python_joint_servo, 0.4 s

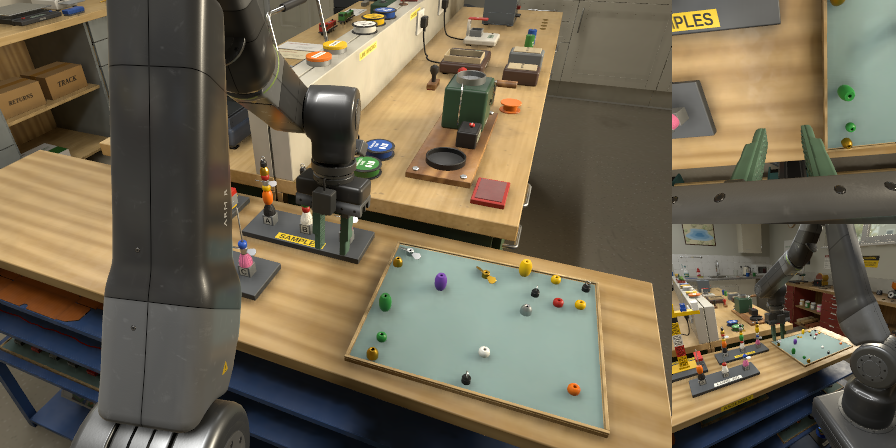R joints -27 35 90 2 61 12, 485 148 129, -11 -2 -99, 23 -97 0, 34. Torso joints 462. Base. Camera -19 -256 624, 64 50 -58, 60 -80 -3
arm.servo_j([-0.465, 0.613, 1.576, 0.033, 1.061, 0.211])
arm.gripper.move(0.034)
torso.move(0.462)
base.move(0.000, 0.000, 0.000)

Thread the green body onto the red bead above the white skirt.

arm.servo_j([-0.305, 0.672, 1.685, 0.000, 0.791, 0.067])
